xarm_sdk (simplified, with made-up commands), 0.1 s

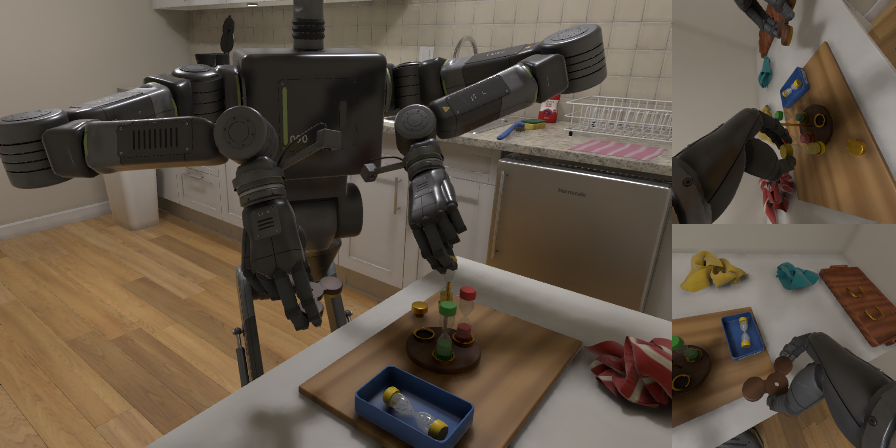R 473 -125 142, -12 34 -93, 95 -23 -21, 60, tips 15 9 124, 24 85 125, 7 84 126, -10 43 56, -22 42 51. L 408 117 137, 31 40 -86, -78 63 1, 17, tips 16 -30 124, 24 -63 125, 6 -62 126, -10 -41 58, -21 -41 53. Base. Camera 1036 -265 463, -89 28 -35, 30 95 0
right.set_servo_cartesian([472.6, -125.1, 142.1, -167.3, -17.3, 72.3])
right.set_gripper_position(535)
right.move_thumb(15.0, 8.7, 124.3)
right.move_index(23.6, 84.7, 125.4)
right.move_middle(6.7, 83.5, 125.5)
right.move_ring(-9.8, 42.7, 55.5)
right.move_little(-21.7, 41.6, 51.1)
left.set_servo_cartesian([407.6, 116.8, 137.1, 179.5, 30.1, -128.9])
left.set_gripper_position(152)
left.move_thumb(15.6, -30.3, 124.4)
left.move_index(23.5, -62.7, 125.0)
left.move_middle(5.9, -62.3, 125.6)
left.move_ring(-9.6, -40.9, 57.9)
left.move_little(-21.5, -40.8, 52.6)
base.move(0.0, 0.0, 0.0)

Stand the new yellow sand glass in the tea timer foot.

right.set_servo_cartesian([473.3, -126.4, 142.9, -167.3, -17.4, 72.3])
right.set_gripper_position(403)
right.move_thumb(16.1, 26.7, 122.4)
right.move_index(22.9, 76.3, 124.6)
right.move_middle(6.6, 73.5, 124.2)
right.move_ring(-10.0, 42.5, 55.5)
right.move_little(-21.2, 41.2, 51.5)
left.set_servo_cartesian([425.9, 71.9, 138.2, 179.6, 30.1, -128.8])
left.set_gripper_position(21)
left.move_thumb(16.3, -43.4, 120.6)
left.move_index(22.7, -58.1, 123.6)
left.move_middle(5.7, -55.3, 122.7)
left.move_ring(-10.1, -41.7, 56.8)
left.move_little(-21.4, -41.6, 51.4)
base.move(0.1, -0.1, 0.0)
